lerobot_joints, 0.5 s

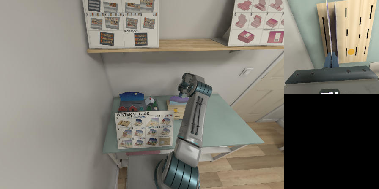R joints 31 64 16 53 -15 65 -102, 687 -278 135, 0 1 -100, -100 9 0, 2. Torso joints 593. Base. Head -3 43. Camera 7 146 810, 73 -4 -68, -5 -100 0
{"j1.pos": 30.9, "j2.pos": 64.3, "j3.pos": 16.0, "j4.pos": 53.0, "j5.pos": -15.4, "j6.pos": 64.9, "j7.pos": -101.7, "grip.pos": 2, "t1.pos": 593.3, "forward.pos": 0.0, "left.pos": 0.0, "turn_left.pos": 0.0, "pan.pos": -2.8, "tilt.pos": 43.0}

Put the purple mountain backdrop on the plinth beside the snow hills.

{"j1.pos": 30.9, "j2.pos": 65.2, "j3.pos": 15.9, "j4.pos": 53.2, "j5.pos": -15.5, "j6.pos": 63.7, "j7.pos": -101.7, "grip.pos": 0, "t1.pos": 593.3, "forward.pos": 0.0, "left.pos": 0.0, "turn_left.pos": 0.0, "pan.pos": -2.7, "tilt.pos": 43.0}
